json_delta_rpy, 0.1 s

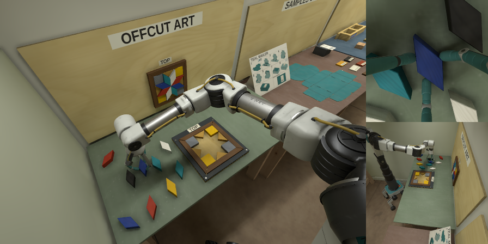R 618 -322 28, 0 0 -100, 92 -38 0, 41, tips 0 -25 199, 25 14 199, -24 13 199. Base. Camera 302 43 788, 18 -66 -73, -98 -21 -5

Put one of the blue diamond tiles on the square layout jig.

{"arm": {"position": {"x": -0.2, "y": 0.1, "z": 3.7}, "grip": 0.15, "index": {"index_x": -1.3, "index_y": 0.1, "index_z": 0.5}}}
